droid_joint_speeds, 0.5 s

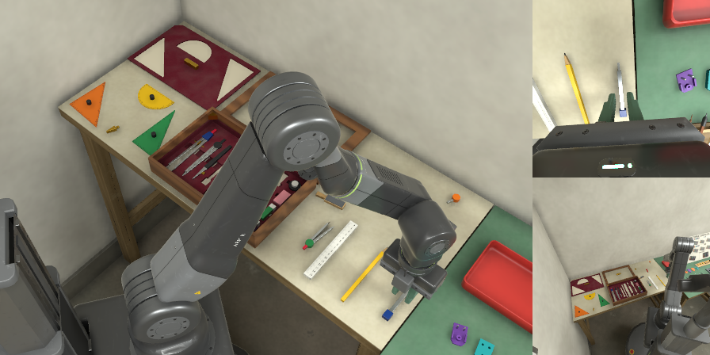R joints -4 38 95 0 47 -31, 519 -36 34, 0 0 -100, 56 -83 0, 20. Torso joints 370. Base. Camera 109 -518 1148, 16 59 -79, 97 -25 0

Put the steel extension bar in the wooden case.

[0.00, 0.06, 0.02, 0.00, -0.08, 0.00, 0.82, 0.000, 0.000, 0.000, 0.000]
